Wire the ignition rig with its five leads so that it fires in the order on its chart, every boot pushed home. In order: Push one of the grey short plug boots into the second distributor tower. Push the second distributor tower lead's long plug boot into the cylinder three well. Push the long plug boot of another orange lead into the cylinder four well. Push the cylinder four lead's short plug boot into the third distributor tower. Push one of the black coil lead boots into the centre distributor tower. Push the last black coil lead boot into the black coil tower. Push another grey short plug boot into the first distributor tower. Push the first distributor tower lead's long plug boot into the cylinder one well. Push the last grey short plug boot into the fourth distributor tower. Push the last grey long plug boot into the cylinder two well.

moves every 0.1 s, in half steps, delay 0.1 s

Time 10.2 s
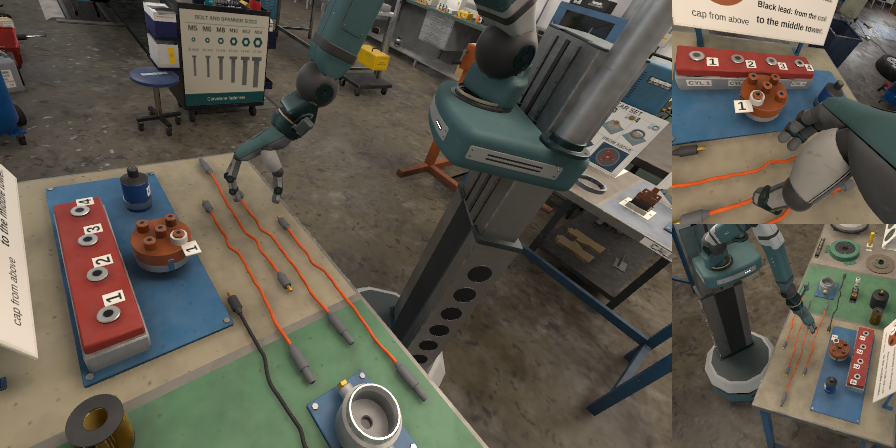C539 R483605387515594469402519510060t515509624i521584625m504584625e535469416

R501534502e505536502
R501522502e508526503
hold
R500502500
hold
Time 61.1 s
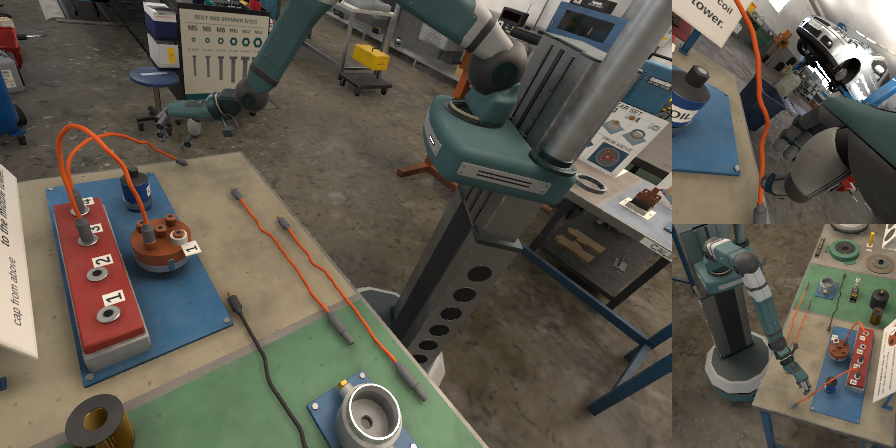C539 R423617445464593503407464504029t515525624i522569625m504569625e515503444

R496522576458542494500
R495526570461540495500
R497530554471530498500
R499532533480520498500
R498520516489510500500
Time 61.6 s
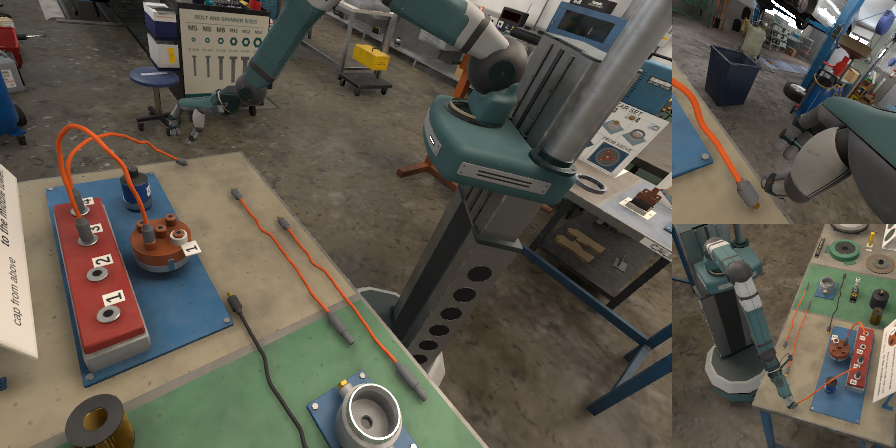C539 R422623462467592482414478546029t515525624i522569625m504569625e514508453

hold
R502500504500500500500
hold
hold
R502510495
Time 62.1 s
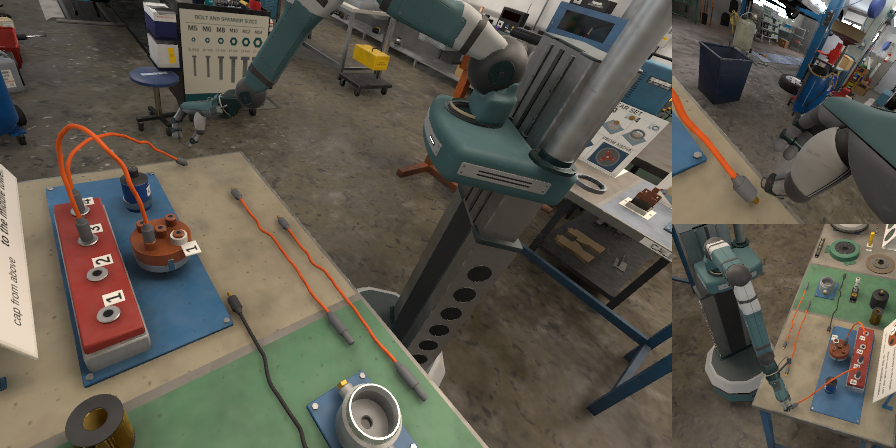C539 R422625464466592479416481551029t515525624i522569625m504569625e513511454

R505524487498500501500
R504540479496500502500
R500548476496498500500
R498544479
R494532487
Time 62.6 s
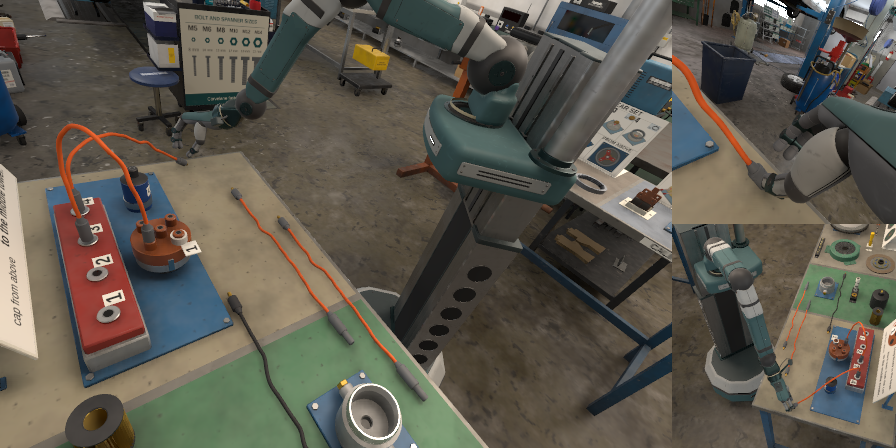C539 R422633460466591477416481551029t515525624i522569625m504569625e512516453

R494522492
R495516493
hold
hold
hold
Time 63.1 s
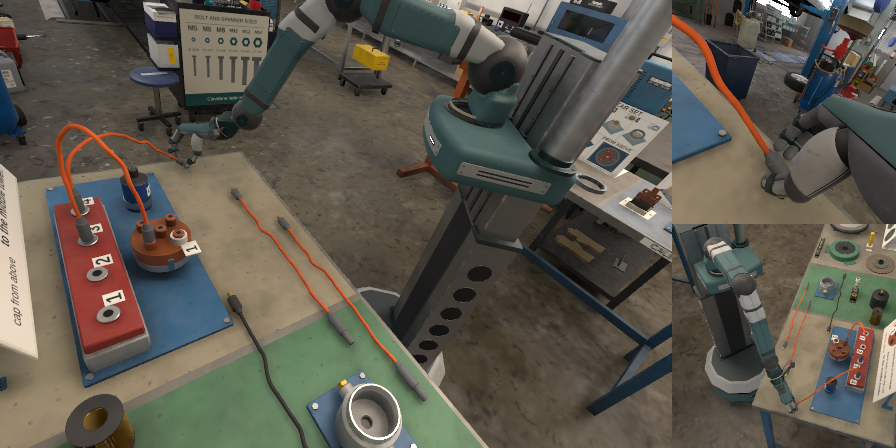C539 R421638458466591476415482550029t515525624i522569625m504569625e510522452

R499502498
R498502496500498500500
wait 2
R500500500500500500500
hold
Rt500504500i500495500m500495500
hold
